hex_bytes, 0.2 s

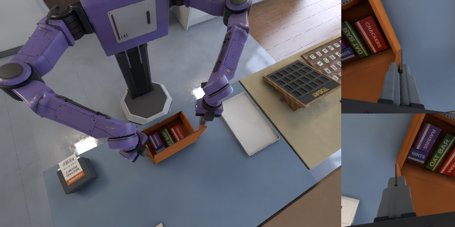R -88 634 90, 15 99 -8, 50 0 87, 2. L 164 634 226, -1 99 -17, 100 0 -6, 5. Base. Camera 835, 3 93 38, 100 -4 0

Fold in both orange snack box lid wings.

7FC8647FC84E7FC9C6FFF7F77A18017AE7FF63FFFF800800800
